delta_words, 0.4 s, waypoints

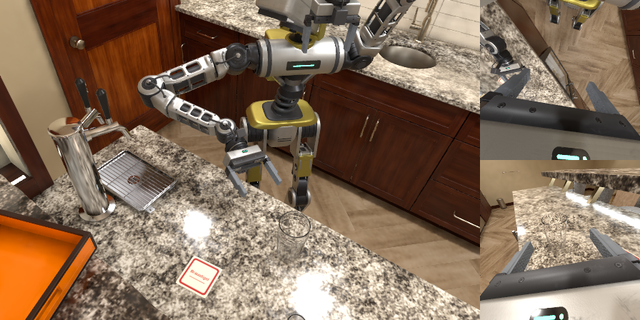R 86 709 635, 49 23 -84, -83 -16 -53, 110. L 250 415 881, 0 100 0, 99 0 17, 110. Camera 881, 3 69 72, 100 -4 0

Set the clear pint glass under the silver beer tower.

R right 44 down 61 near 24 tipaway 8 cw 7 tipright 5 L right 13 near 2 tipaway 0
